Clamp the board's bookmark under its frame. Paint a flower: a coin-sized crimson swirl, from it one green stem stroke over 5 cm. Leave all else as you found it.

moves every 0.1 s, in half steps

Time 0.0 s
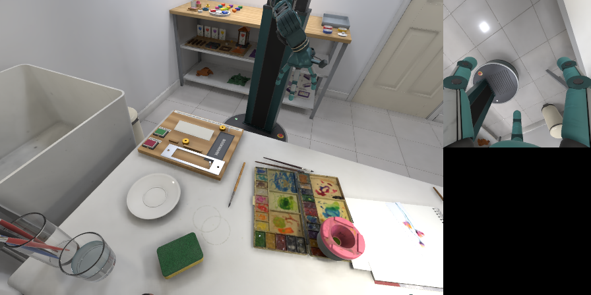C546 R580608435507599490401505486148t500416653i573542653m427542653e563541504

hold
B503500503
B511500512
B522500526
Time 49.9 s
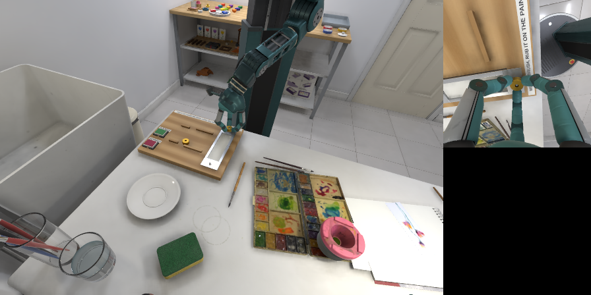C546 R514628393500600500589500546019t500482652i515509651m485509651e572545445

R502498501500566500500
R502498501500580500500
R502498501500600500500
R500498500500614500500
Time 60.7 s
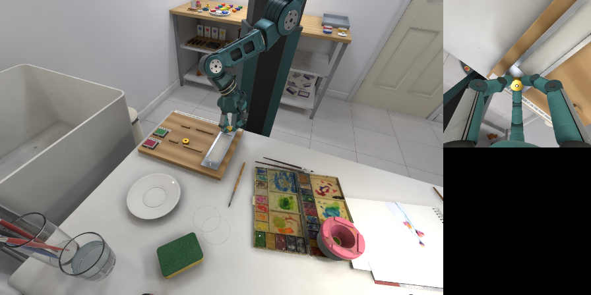C546 R513629393500600501402500522018t500482652i515508652m485509652e547543426

R502498501499618502500
R504498502499618502500
R504498502499620502500
R504498502499618502500
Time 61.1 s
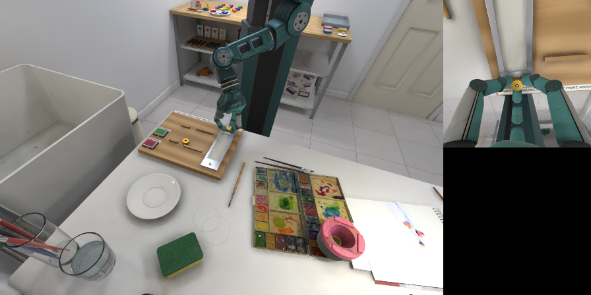C546 R513629393501600500451500587018t500482652i515509652m485509652e558546434

R502498501499618502500
R504498502501620503500
R504498502501610503500
R502498501501592503500
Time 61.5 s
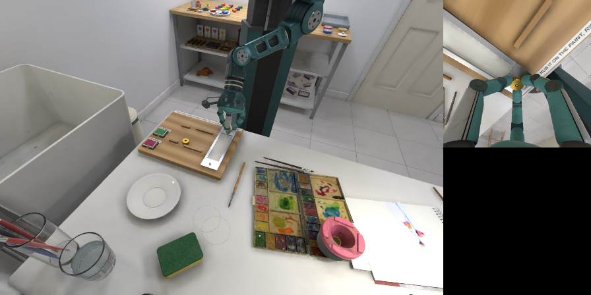C546 R514629393501600500529499596018t500482652i515509652m485509652e570546440

R502498501501578503500i481488489
R502498501500566504500
R502498501500540504500
R502498501499516502500
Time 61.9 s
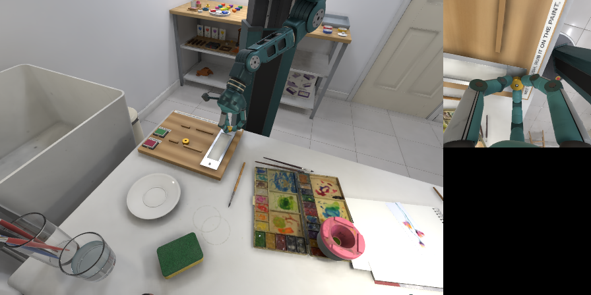C546 R514629393501600500563500578018t500482652i515509652m485509652e573545443

hold
R502498501501500503500
hold
hold
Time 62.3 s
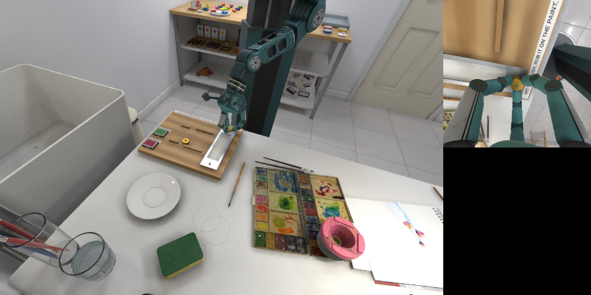C546 R514629393500600500563500577019t500482652i515509652m485509652e573545444

Rt500511495i486491492m513492493
Rt500504499i495497498m505497498
Rt500499500i501500500m499500500
Rt500499500
R500498500t500498499i501501499m498501499
Rt500498499i502501499
Rt500495500i505503500m495503500
